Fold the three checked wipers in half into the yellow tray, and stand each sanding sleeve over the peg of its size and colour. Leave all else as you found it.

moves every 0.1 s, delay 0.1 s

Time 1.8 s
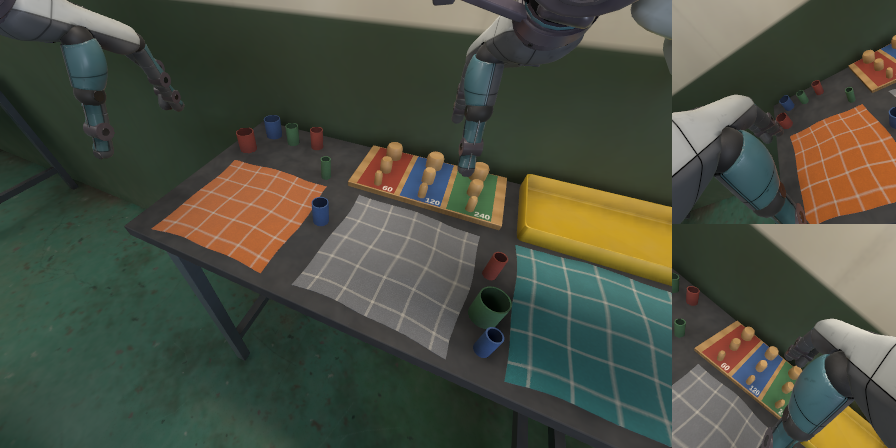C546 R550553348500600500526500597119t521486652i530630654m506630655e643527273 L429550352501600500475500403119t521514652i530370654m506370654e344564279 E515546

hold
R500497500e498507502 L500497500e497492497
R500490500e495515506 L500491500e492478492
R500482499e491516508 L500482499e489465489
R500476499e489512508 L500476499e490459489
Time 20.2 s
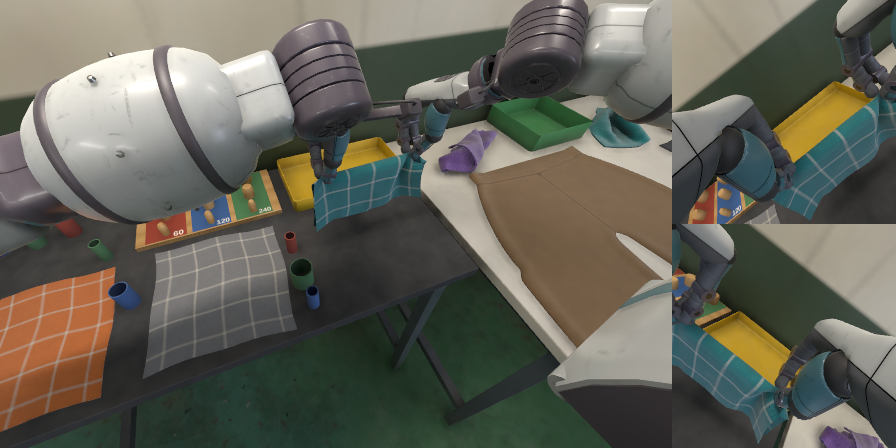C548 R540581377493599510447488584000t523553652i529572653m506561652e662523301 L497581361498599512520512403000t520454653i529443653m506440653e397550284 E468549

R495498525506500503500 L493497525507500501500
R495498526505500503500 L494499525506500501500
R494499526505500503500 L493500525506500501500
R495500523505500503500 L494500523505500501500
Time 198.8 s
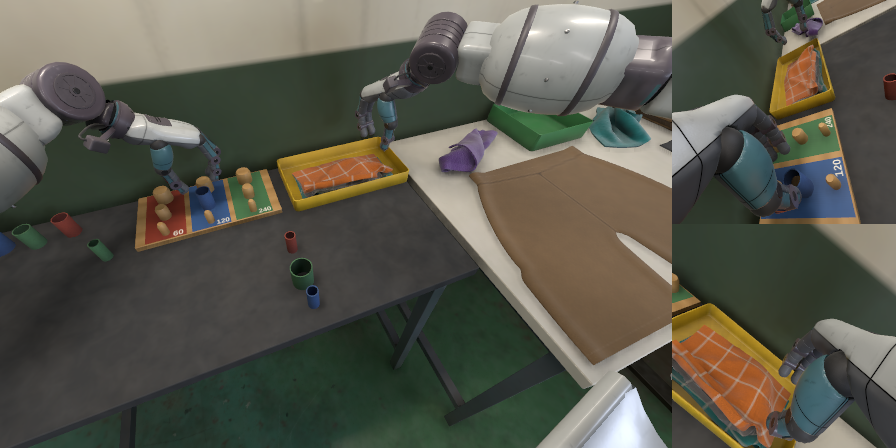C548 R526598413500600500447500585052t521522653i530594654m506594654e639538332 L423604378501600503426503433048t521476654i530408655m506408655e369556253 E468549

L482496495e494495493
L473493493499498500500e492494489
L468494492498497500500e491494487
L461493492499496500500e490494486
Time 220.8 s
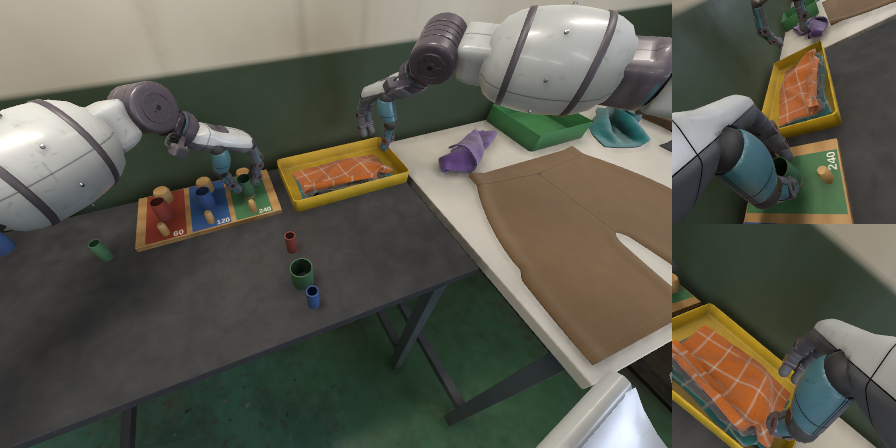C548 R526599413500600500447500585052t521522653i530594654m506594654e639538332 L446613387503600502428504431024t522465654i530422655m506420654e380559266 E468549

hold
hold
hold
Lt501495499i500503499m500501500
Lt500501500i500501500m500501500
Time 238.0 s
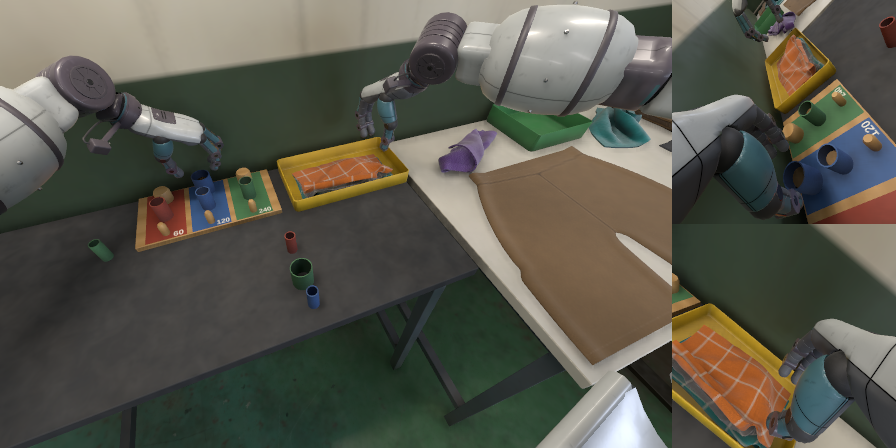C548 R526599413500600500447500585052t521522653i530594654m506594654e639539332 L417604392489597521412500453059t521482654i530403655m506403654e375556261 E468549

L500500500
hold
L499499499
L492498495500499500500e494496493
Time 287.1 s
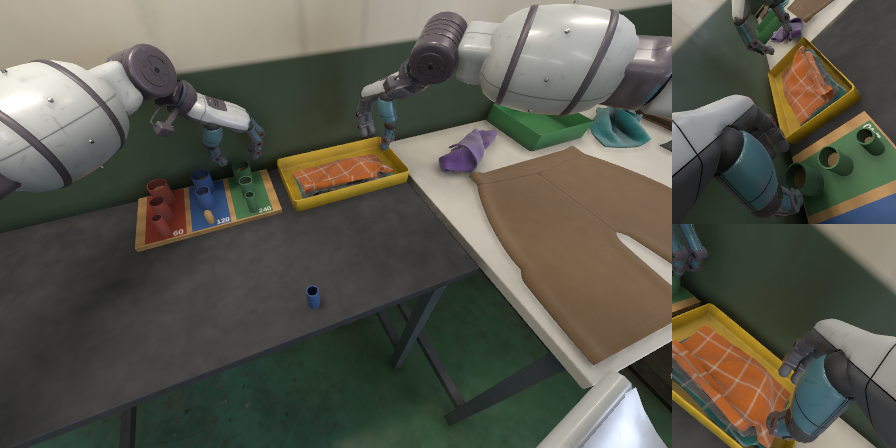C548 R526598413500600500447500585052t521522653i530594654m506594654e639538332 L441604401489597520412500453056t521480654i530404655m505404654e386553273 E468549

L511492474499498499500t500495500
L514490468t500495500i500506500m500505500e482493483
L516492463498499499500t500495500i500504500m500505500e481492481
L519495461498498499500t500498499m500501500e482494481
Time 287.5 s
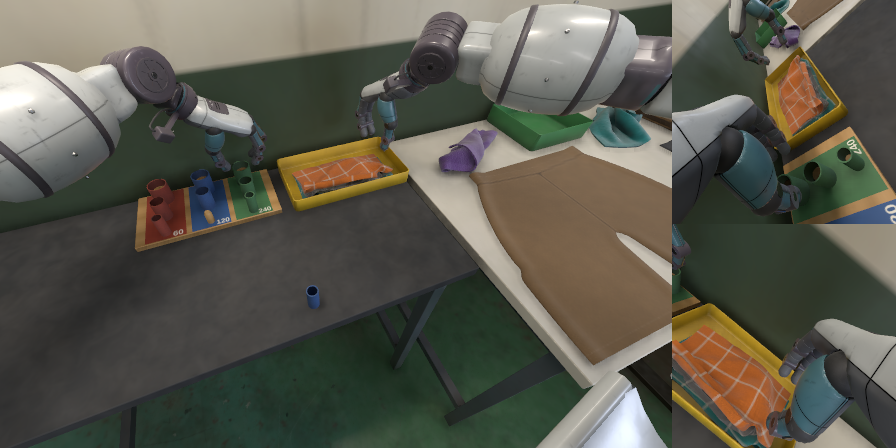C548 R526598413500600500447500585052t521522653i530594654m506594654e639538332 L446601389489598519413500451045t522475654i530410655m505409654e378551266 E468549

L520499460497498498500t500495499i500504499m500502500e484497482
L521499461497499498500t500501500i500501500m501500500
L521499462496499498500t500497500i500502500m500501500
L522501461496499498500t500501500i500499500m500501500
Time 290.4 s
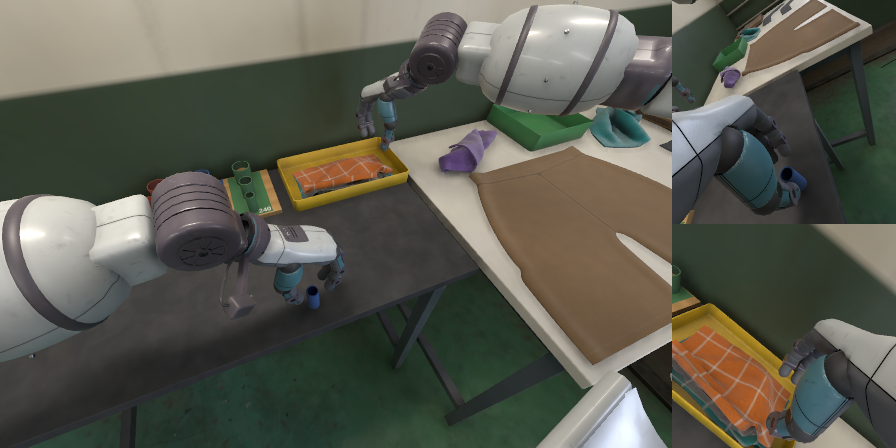C548 R526599413500600500447500585052t521522653i530594654m506594654e639538332 L491615316500600500417500444039t522472653i530413654m506412654e368560249 E468549

L500514500
L500510500
hold
hold
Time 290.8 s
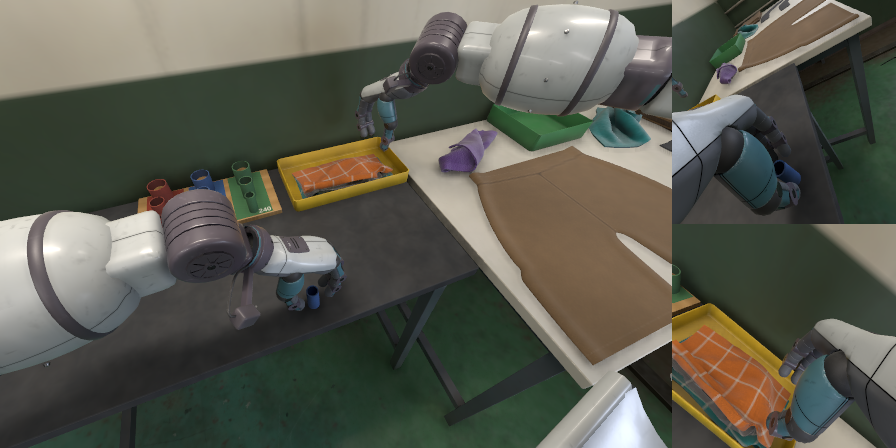C548 R526598413500600500447500585052t521522653i530594654m506594654e639538332 L491620316500600500417500444039t522472653i530413654m506412654e368562249 E468549

hold
Lt500497500i500502500m500503500
Lt500496500i500504500m500504500
Lt500496500m500504500
Lt500496500i500504500m500504500
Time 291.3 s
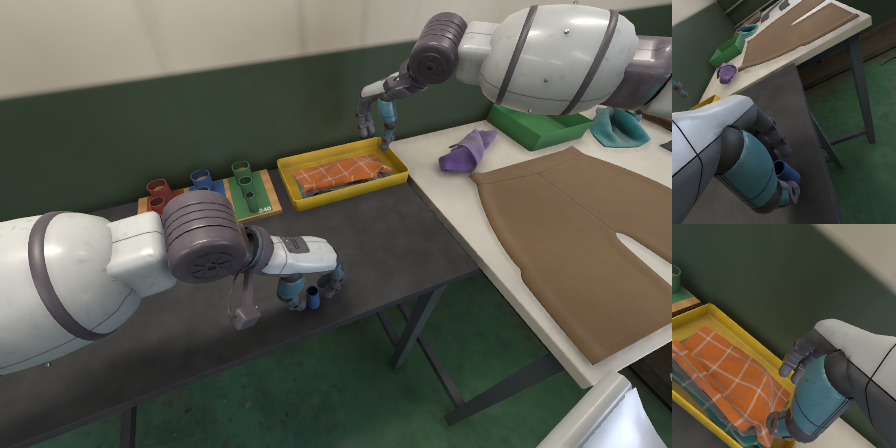C548 R526598413500600500447500585052t521522653i530594654m506594654e639538332 L491619316500600500417500444032t522469653i530416654m506416654e368562249 E468549

Lt500497500i500504500m500504500
Lt500497500i500504500m500504500
Lt500497500i500504500m500504500
Lt500497500i500504500m500504500
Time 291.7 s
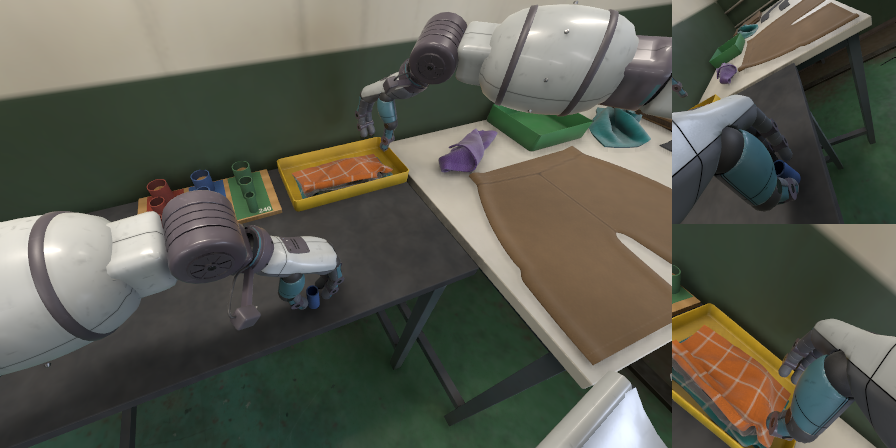C548 R526598413500600500447500585052t521522653i530594654m506594654e639538332 L491619316500600500417500444024t522465653i530421654m506421654e368562249 E468549

Lt499496500i500504500m500504500
Lt499496500i500504500m500505500
Lt500496500i500504500m500505500
Lt500499500i500504500m500505500
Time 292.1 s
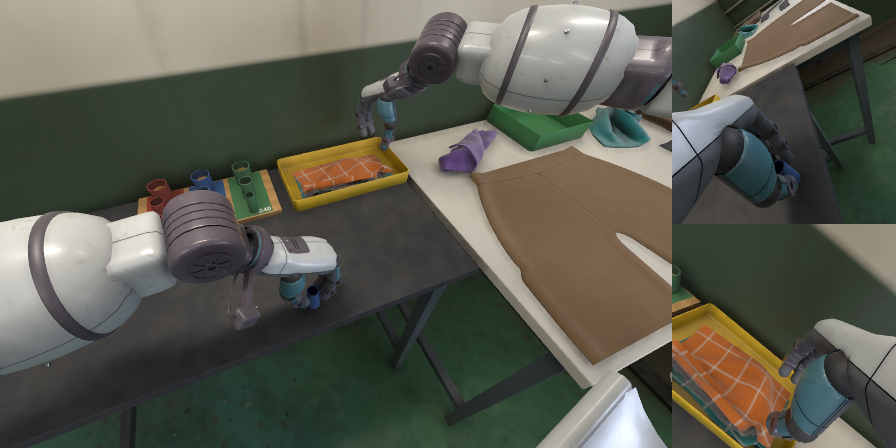C548 R526598413500600500447500585052t521522653i530594654m506594654e639538332 L491619316500600500417500444016t521462653i530425655m506425655e368562249 E468549

Lt500501500i500505500m500499500
Lt500496499i500501499m500501499
Lt501491498i499502499m500501499
hold
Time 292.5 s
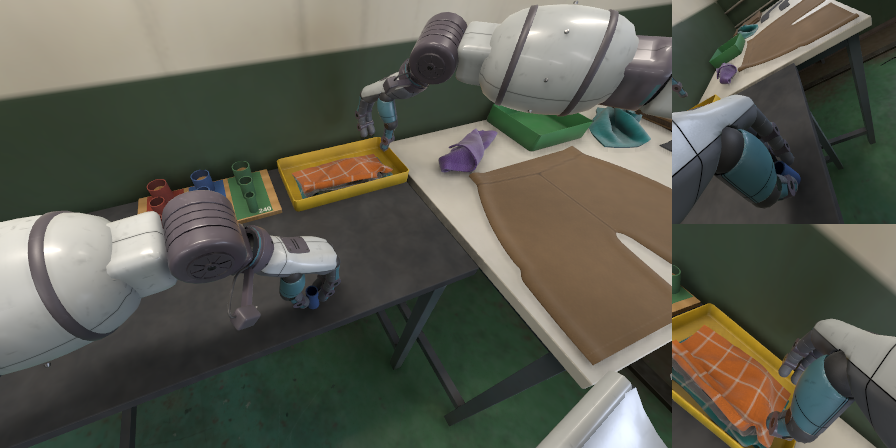C548 R526598413500600500447500585052t521522653i530594654m506594654e639538332 L491619316500600500417500444015t522461653i530427654m506426654e368562249 E468549

Lm500503499
Lt500494499i500504499
hold
hold
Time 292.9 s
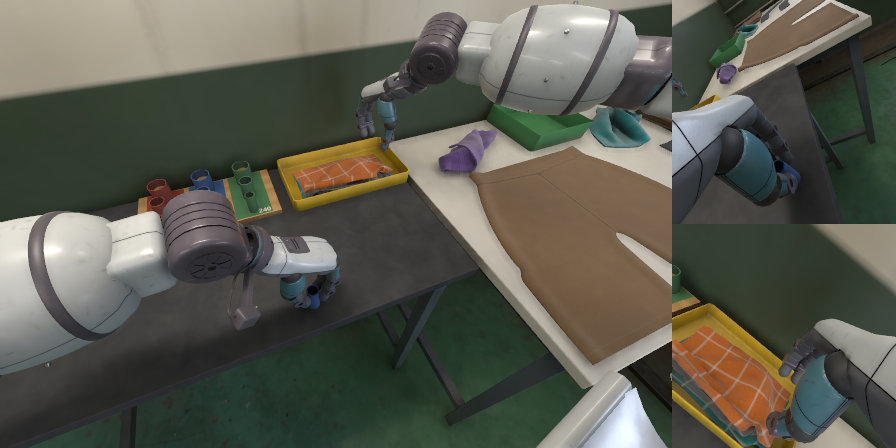C548 R526598413500600500447500585052t521522653i530594654m506594654e639538332 L491619316500600500417500444014t522460653i530426655m505426654e368562249 E468549

L500492500
L499483500501500500500
L495476503
L489473506501500499500
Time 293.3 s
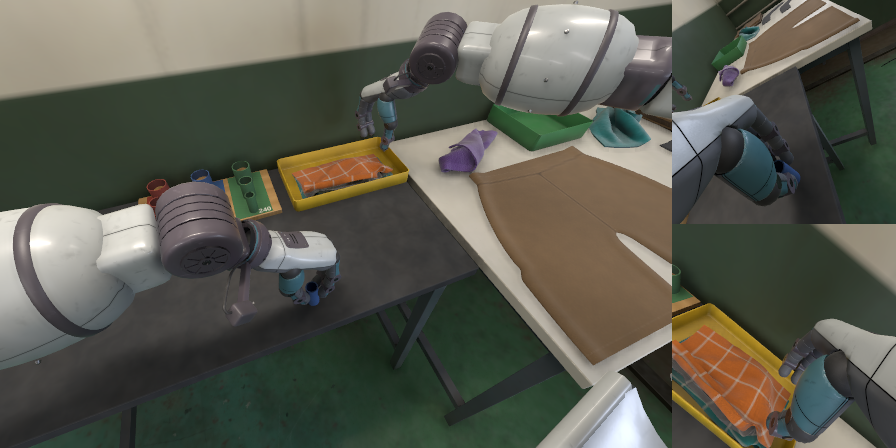C548 R526598413500600500447500585052t521522653i530594654m506594654e639538332 L490613317500600501417500444014t522460653i530427655m505426654e367559248 E468549

L480476512501500499500
L472482517501500499500
L468487521501500499500t499494498e489487485
L467492521e491489487
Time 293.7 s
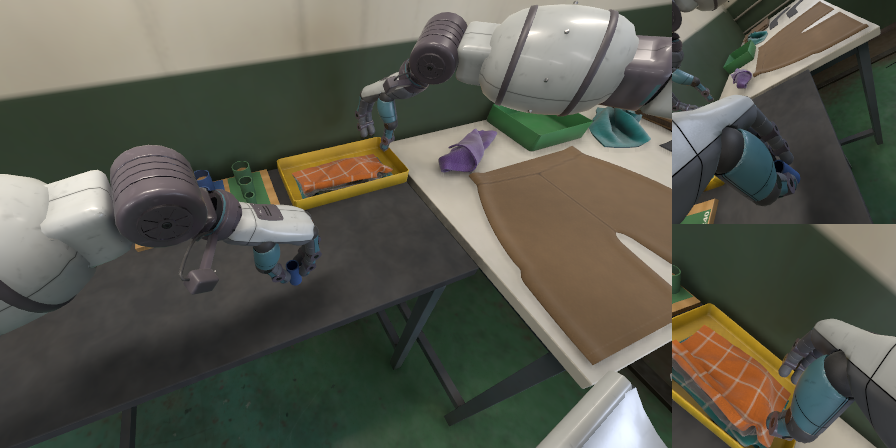C548 R526598413500600500447500585052t521522653i530594654m506594654e639538332 L480605323502600502417503444014t522460653i530427655m505426654e363553243 E468549

L466494522t499493498
L467495523t500492498i500505499m501504499
L467496524
L467497524i500505498
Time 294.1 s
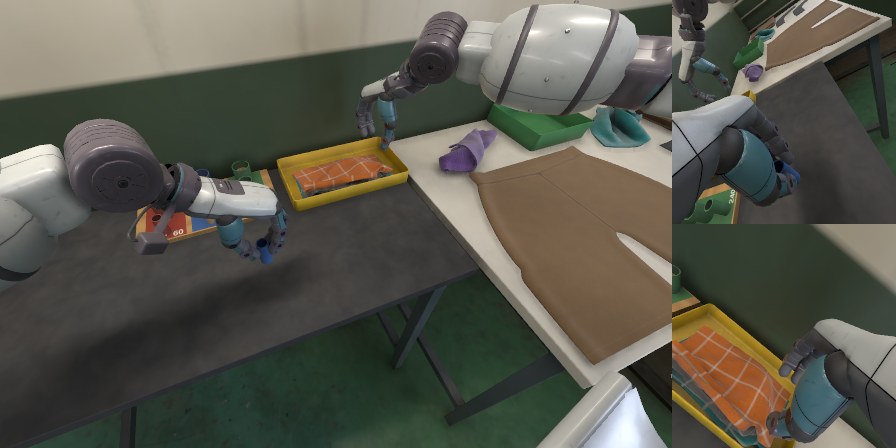C548 R526598413500600500447500585052t521522653i530594654m506594654e639538332 L465602332502600502417503444013t521460653i530427655m506426655e360551239 E468549

L467497524m500504498e497496495
L467497524e498495497
L468498525e499498499
L468499525e501501502
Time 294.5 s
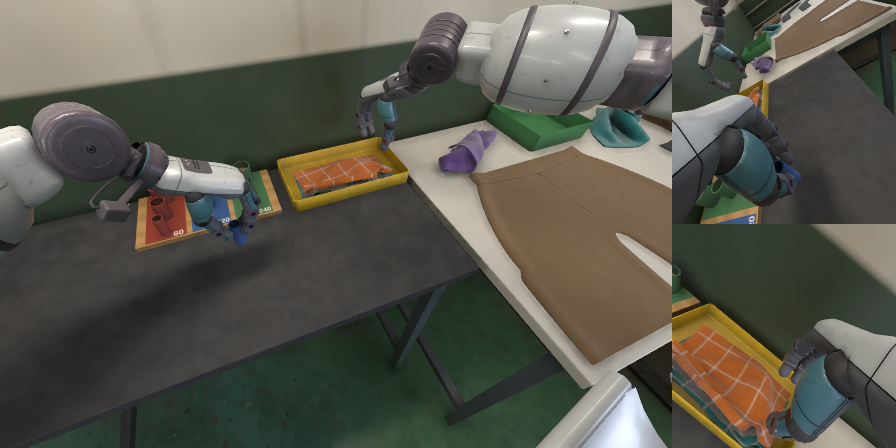C548 R526599413500600500447500585052t521522653i530594654m506594654e639538332 L451601343502600502417503444013t521460653i530428654m505426654e360551238 E468549

L468498526e502500504
L469498527e503500506
L470499527e504501508
L472501528e505501510
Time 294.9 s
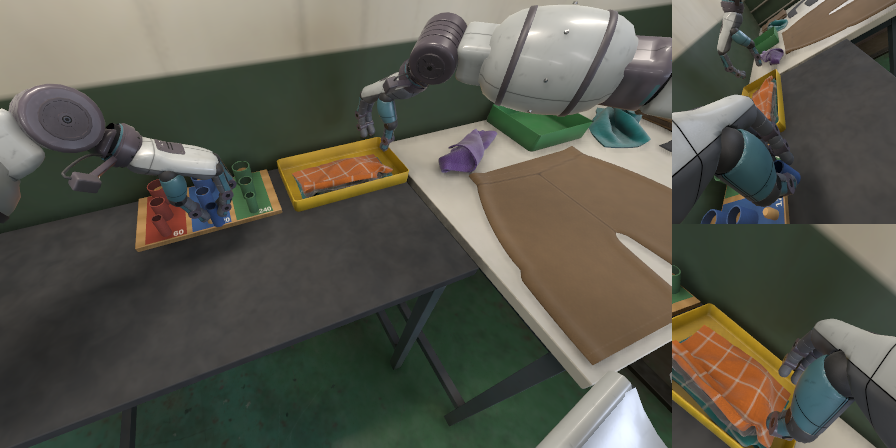C548 R526599413500600500447500585052t521522653i530594654m506594654e639538332 L438600354502600502417503444013t521460653i530428654m505426654e361551240 E468549

L476504526
L480508522
L486509517501499501500
L490509512
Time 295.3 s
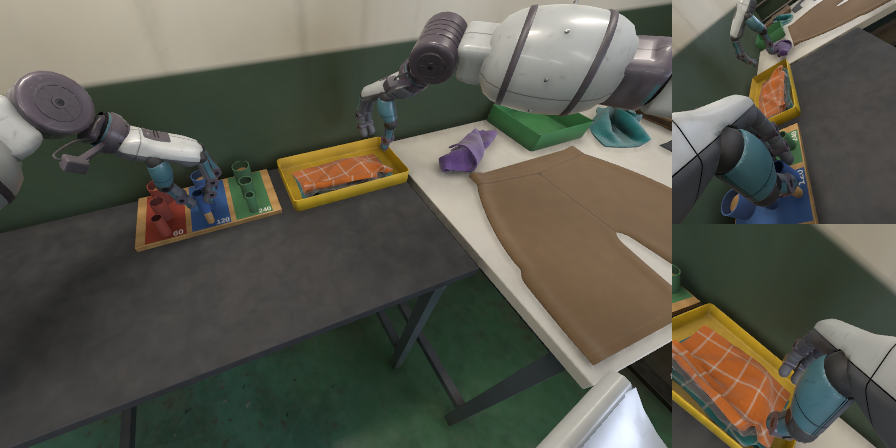C548 R526598413500600500447500585052t521522653i530594654m506594654e639538332 L429603363502600502417503444013t521460653i530428654m505426654e364553245 E468549

L495506506
Lt499494499i500501500m501503499
hold
hold
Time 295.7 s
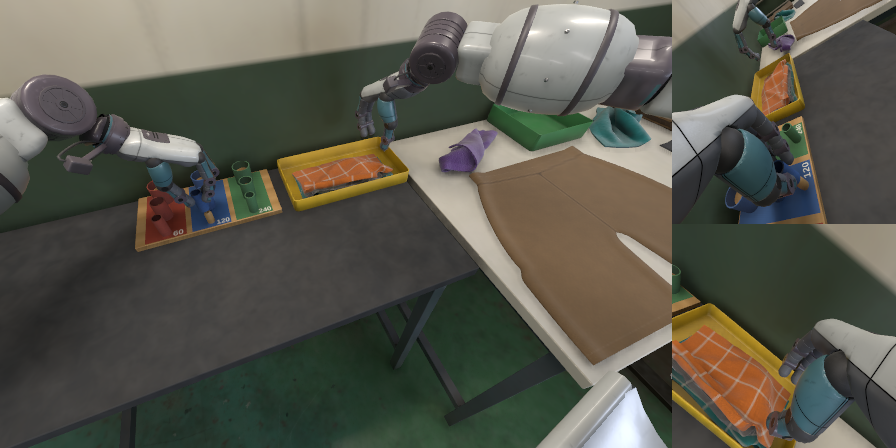C548 R526598413500600500447500585052t521522653i530594654m506594654e639538332 L427604365502600503417503444014t521460653i530427654m506426655e364554246 E468549

L501501500500500501500i499502499
L501503500500500502500
L501503499
L501503499
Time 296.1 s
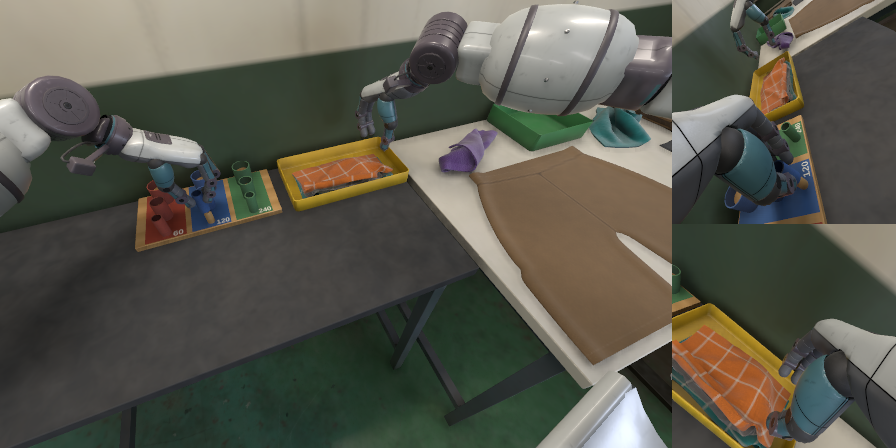C548 R526598413500600500447500585052t521522653i530594654m506594654e639538332 L428605365500600503417501444014t521460653i530427654m506426655e364554246 E468549

L500504500
L500505500
L500506500
L500507500
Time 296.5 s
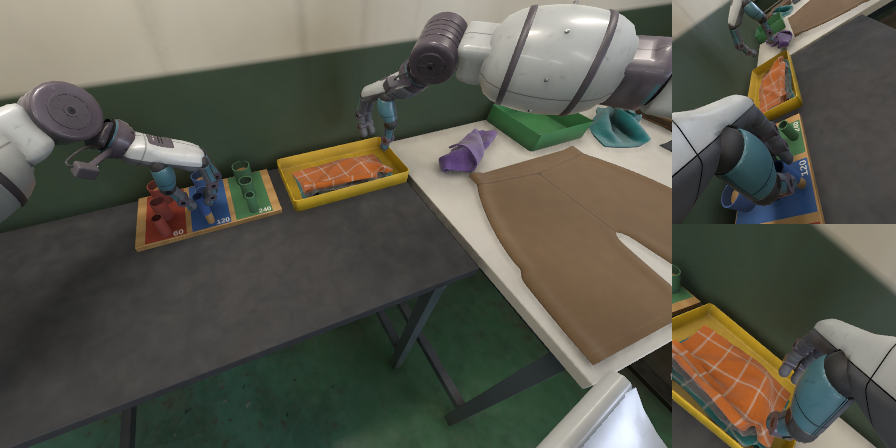C548 R526598413500600500447500585052t521522653i530594654m506594654e639538332 L428607365500600503417501444014t521460653i530427654m506426655e364555246 E468549

L500507500e500501500
L500507500
L500508500
L500509500
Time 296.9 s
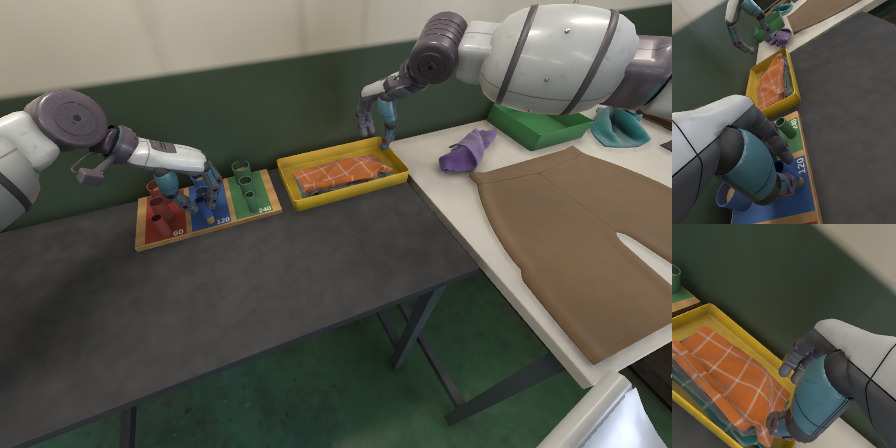C548 R526598413500600500447500585052t521522653i530594654m506594654e639538332 L428610365500600503417502444014t521460654i530427654m506426655e365556246 E468549

L500509500
L500508500
L500505499
hold
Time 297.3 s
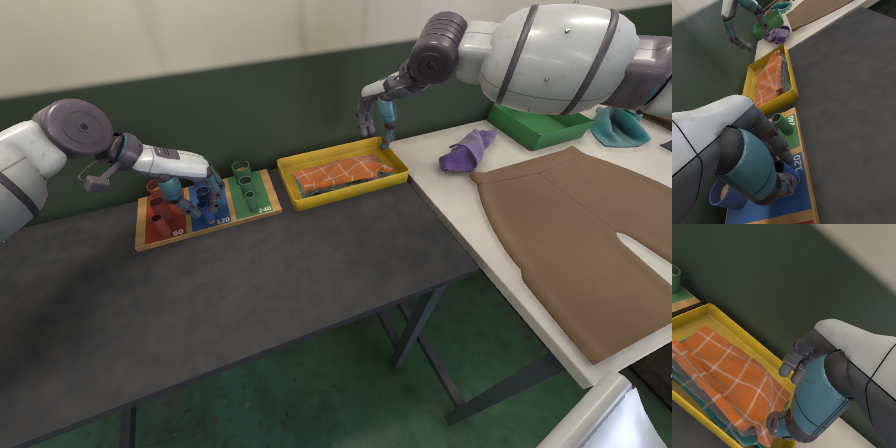C548 R526598413500600500447500585052t521522653i530594654m506594654e639538332 L428613365500600503417501444014t521460653i530427654m506425655e365558245 E468549

hold
Lt500495499
Lt500499500i500501500m500501500
Lt500501500i500499500m500499500
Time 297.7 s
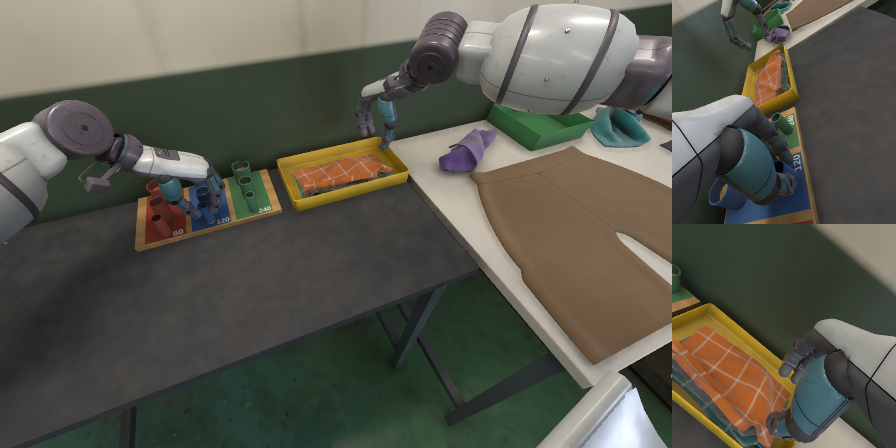C548 R526598413500600500447500585052t521522653i530594654m506594654e639538332 L428613365500600503417502444014t521460654i530427654m506425655e365558245 E468549

hold
Lt500501500i500499500m500499500
Lt500501500i500499500m500499500
Lt500503500i500496500m500497500
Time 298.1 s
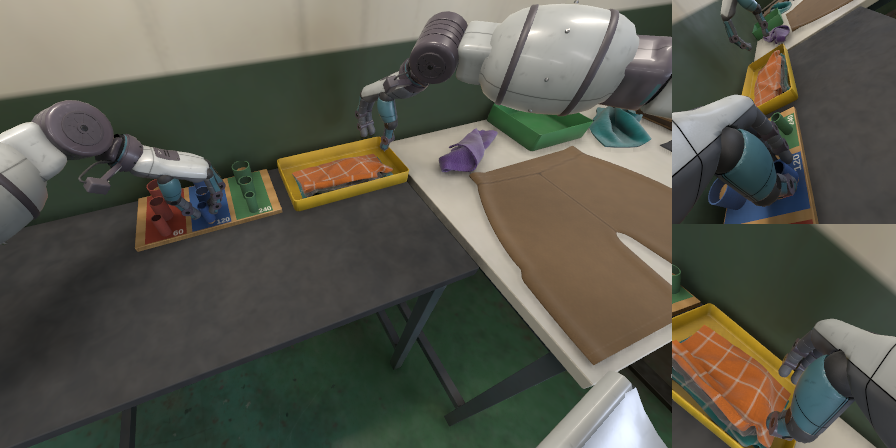C548 R526598413500600500447500585052t521522653i530594654m506594654e639538332 L428613365500600503417501444017t521462654i530425654m506423655e365558245 E468549

Lt500506500i500492500m500493500
Lt501508499i500489500m500489499
Lm500492499
hold
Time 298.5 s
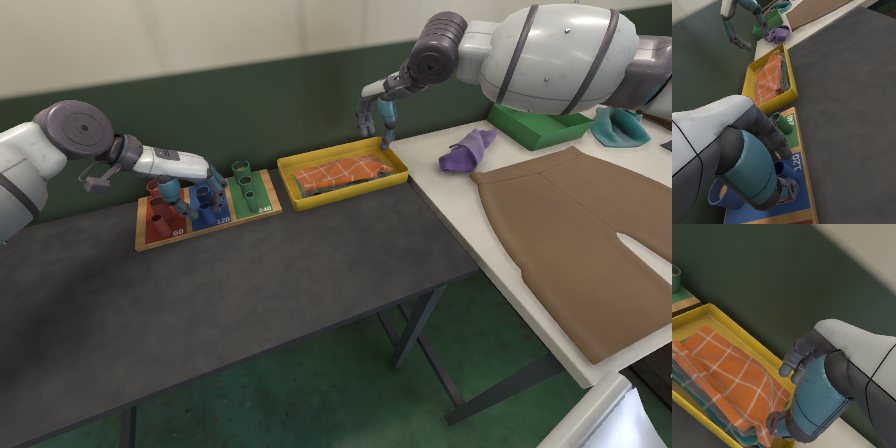C548 R526598413500600500447500585052t521522653i530594654m506594654e639538332 L428613365500600503417501444035t521469653i530415654m506413654e365558245 E468549

Lt500502500
hold
hold
L500490500
L500480500e498488500
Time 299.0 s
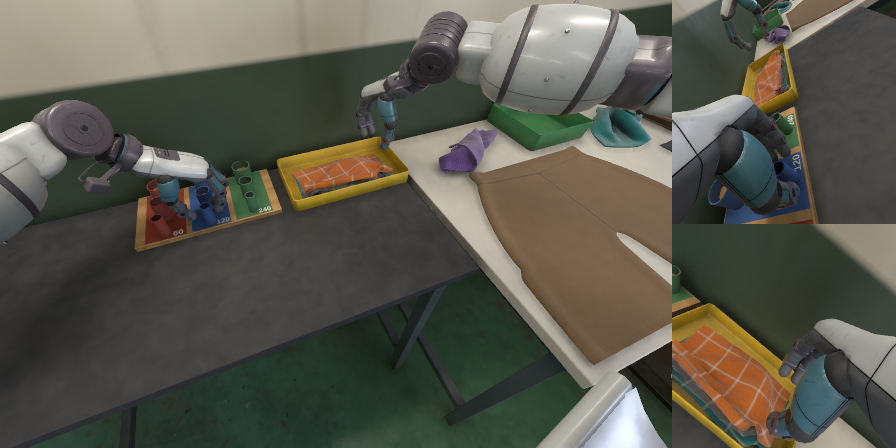C548 R526598413500600500447500585052t521522653i530594654m506594654e639538332 L428612364500600503417501444038t521471653i530413654m506413654e365557245 E468549

L500475500e498485501
L500477500e499488502
L500486501e499494500
L500495501
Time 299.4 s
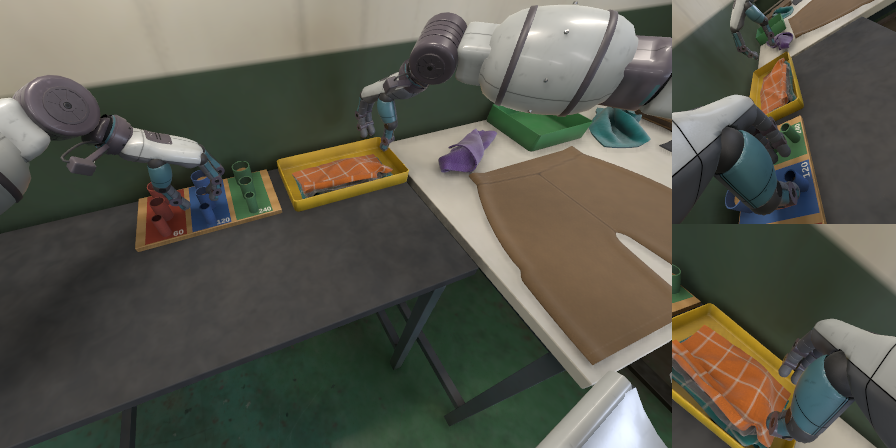C548 R526599413500600500447500585052t521522653i530594654m506594654e639539332 L428603365500600503417501444038t521471653i530413654m506413654e364552246 E468549

hold
hold
R503500502501498501500
R506501504501494502500
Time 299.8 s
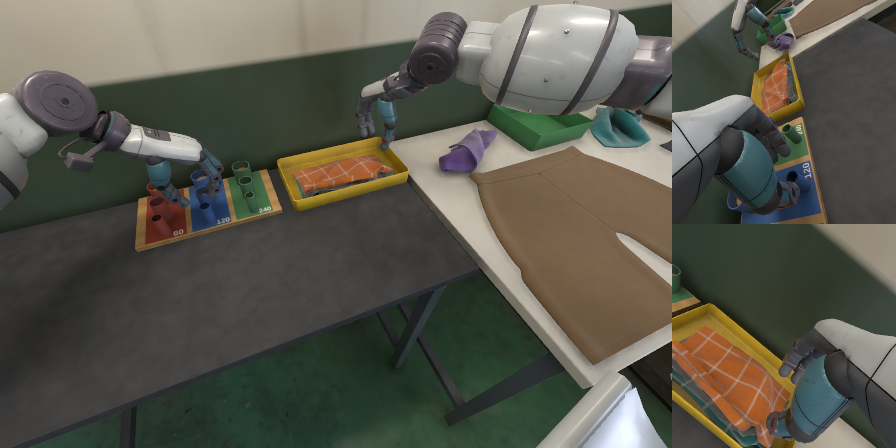C548 R526598413500600500446499584052t521522653i530594654m506594654e640538332 L428603365500600503417501444038t521471653i530413654m506413654e364552246 E468549

R509502506502491504500
R511502508503490505500 L500500500
R513502509503488505500
R514502509503487506500
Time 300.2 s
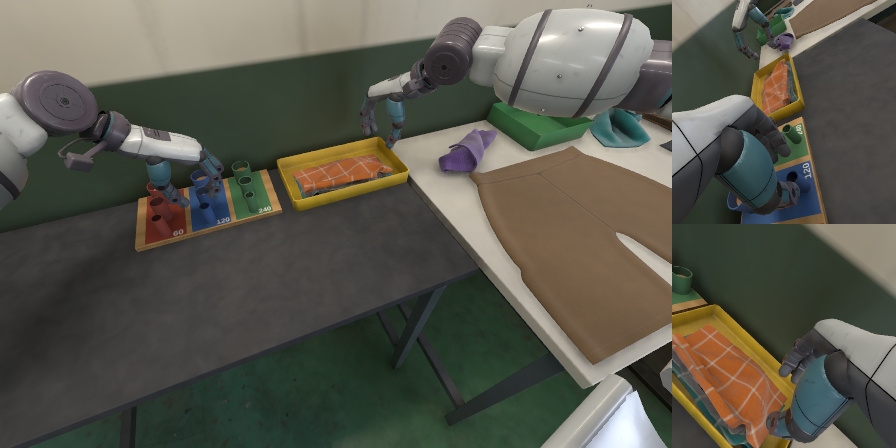C548 R530599416494600504434493575052t521522653i530594654m506594654e643538328 L428603365500600503417501444038t521471653i530413654m506413654e364552246 E468549

R514502510503487506500
R514503510503487506500
R514503510503487506500
R514503511503487506500
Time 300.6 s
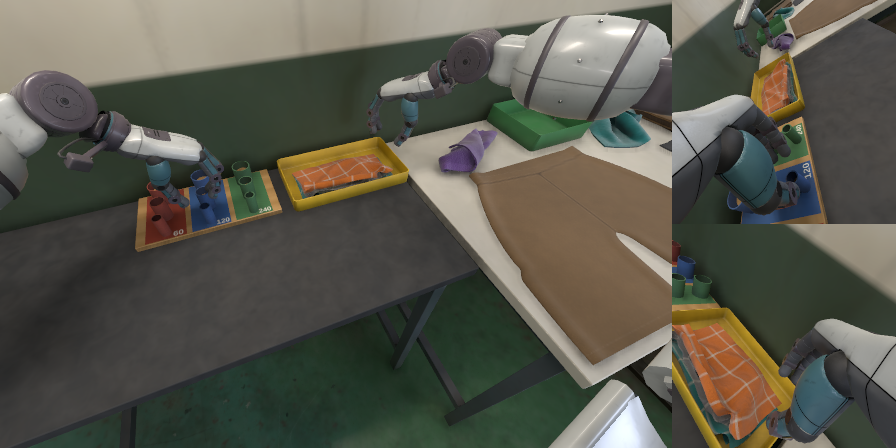C548 R536600420484599506421484560052t521522653i530594654m506594654e646539325 L428603365500600503417501444038t521471653i530413654m506413654e364552246 E468549

R514502511503487506500
R514503510503487506500
R514503510503487506500
R513503511503487505500
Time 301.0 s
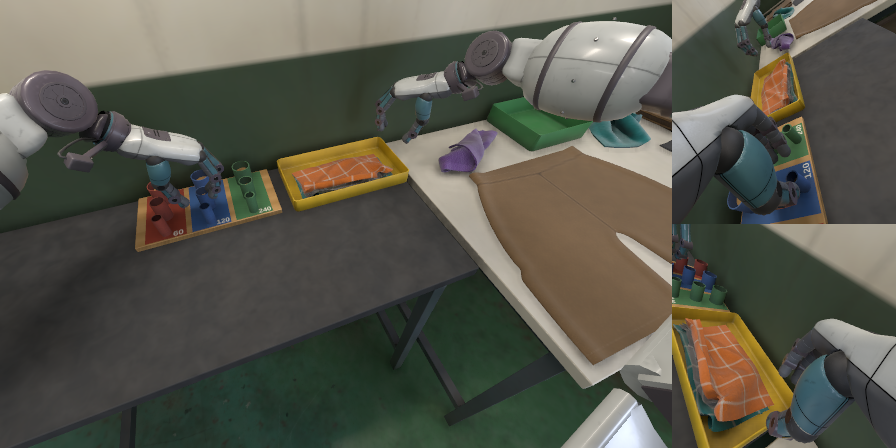C548 R542601425475597507413474543052t521522653i530594654m506594654e646540325 L428603365500600503417501444038t521471653i530413654m506413654e364552246 E468549

R513502511503487505500
R513503511503487506500
R514503511503486506500
R513503510503486505500e488505512
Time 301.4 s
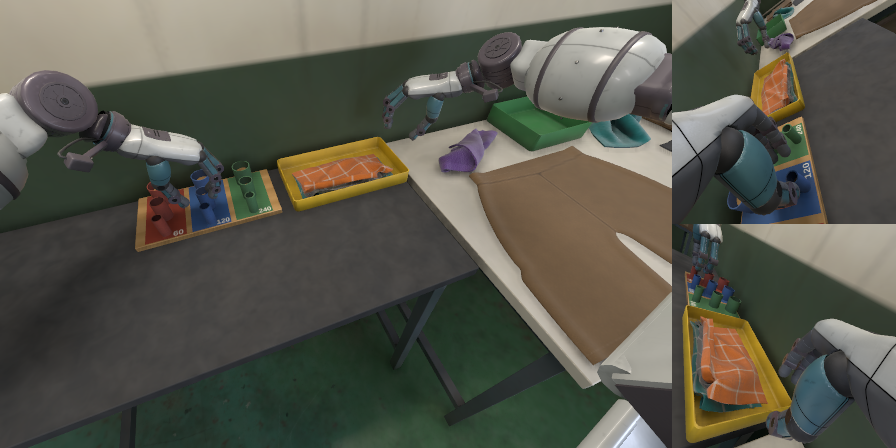C548 R547602430465594505409465523052t521522653i530594654m506594654e643543328 L428603365500600503417501444038t521471653i530413654m506413654e364552246 E468549

R512502510503488505500e487504513
R510501509502490504500
R508503506502492503500
R506503504501494502500
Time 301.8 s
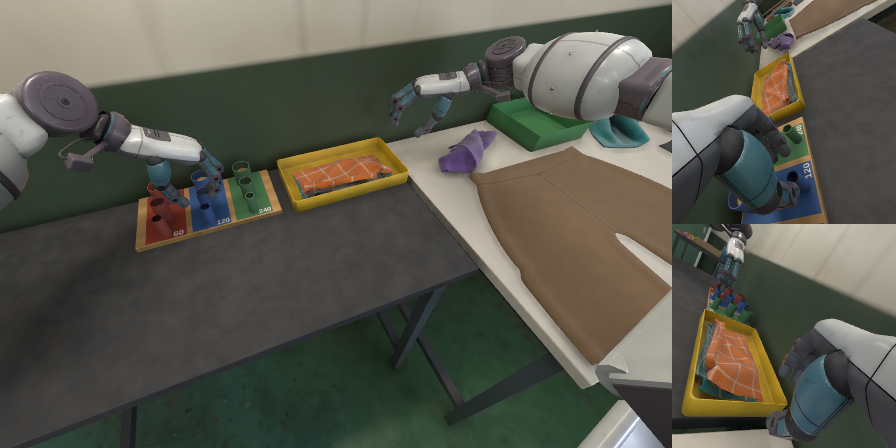C548 R551603433458591503409458507052t521522653i530594654m506594654e638545332 L428604365500600503417501444038t521471653i530413654m506413654e364552246 E468549

hold
hold
hold
R500495494500503498500t500498500i500502500m500502500 L498495495500499500500t500502500i500497500m500498500
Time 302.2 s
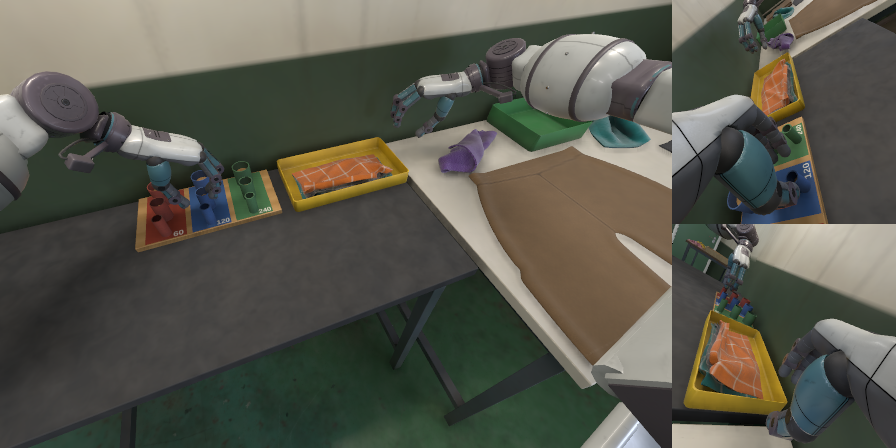C548 R552603434458591502410458505052t521522653i530594654m506594654e637546333 L428604365500600503417501444038t521471653i530413654m506413654e364552246 E468549

R501490488500505497500t500494500i500506500m500506500 L495491490499497500500t500506500i500494500m500495500
R502483480500508496500t500491500i500509500m500509500 L493486484499495500500t500509500i500491500m500491500
R502481475499510495500t500489500i500511500m500511500 L491483479499494500500t500511500i500490500m500490500
R503481471499511494500t500489500i500511500m500511500 L489483475499493500500t500511500i500489500m500489500
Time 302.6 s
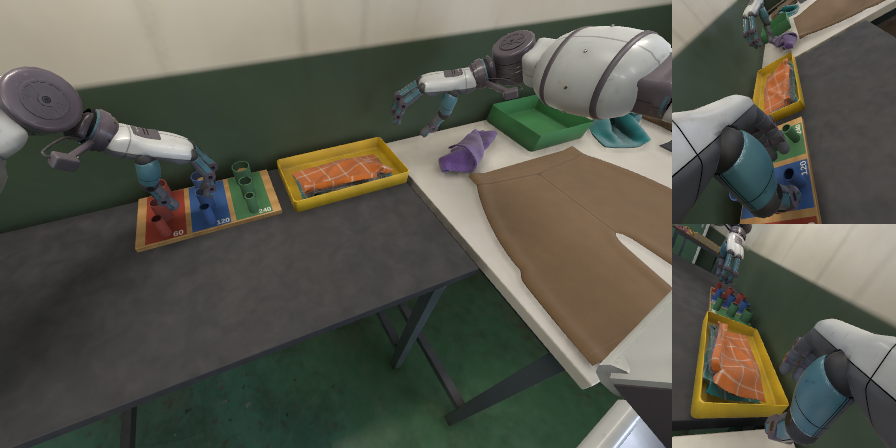C548 R553598427464593506408463516069t521514653i530603655m506603654e646540325 L425598359500600502421501439055t521479653i530405654m506404654e360550239 E468549

R503482470499512494500t500488500i500511500m500511500 L486484472498493500500t500512500i500489500m500489500
R503482468498512494500t500488500i500511500m500511500 L484486469498492499500t500512500i500489500m500489500e484489465
R504483467497511493500t500488500i500511500m500511500 L483487467499491499500t500512500i500489500m500489500e484487461
R504485467497510493500t500489500i500511500m500511500 L482488464500491500500t500511500i500489500m500489500
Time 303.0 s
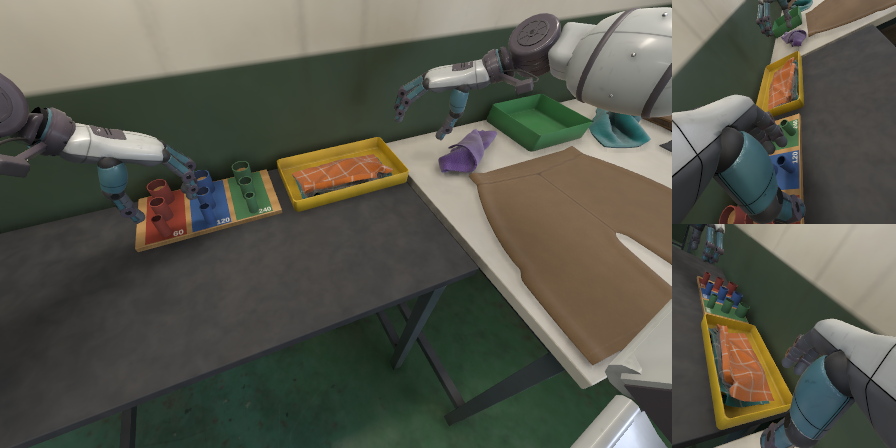C548 R555590413475596509409474533097t521499653i530617655m506617654e657534312 L419592345500600500429500429082t521493653i530391655m506391654e354545225 E468549

R504487467496510493500t500489499i500509500m500511500 L481488463500491500500t500511500i500489500m500489500
R505489468496509493500t500491499m500510500 L481491463499491500500t500511500i500489500m500489500
R505491470496509494500i500505499e511496480 L481492464499492500500t500511499m500489500
R504493474497508495500e509496482 L482494467499493500500t501510499i500491499m500489500
